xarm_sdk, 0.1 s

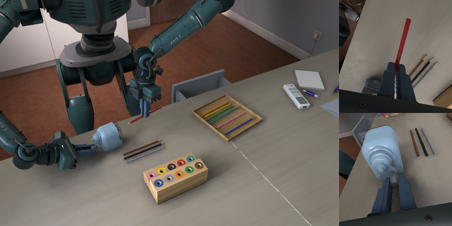R 408 -138 28, -16 89 -42, 99 17 -1, 13. L 365 69 84, 9 -9 -99, 93 36 5, 5. Base. Camera 1124 -171 762, -70 31 -65, 40 92 0
right.set_servo_cartesian([408.4, -137.7, 27.6, -178.5, -65.3, 98.4])
right.set_gripper_position(102)
left.set_servo_cartesian([365.0, 69.2, 84.4, 177.2, 6.8, 111.0])
left.set_gripper_position(40)
base.move(0.0, 0.0, 0.0)

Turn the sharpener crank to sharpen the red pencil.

right.set_gripper_position(92)
left.set_servo_cartesian([362.9, 67.0, 74.3, 178.2, 2.1, 103.8])
left.set_gripper_position(0)
base.move(-0.2, 0.0, 0.0)
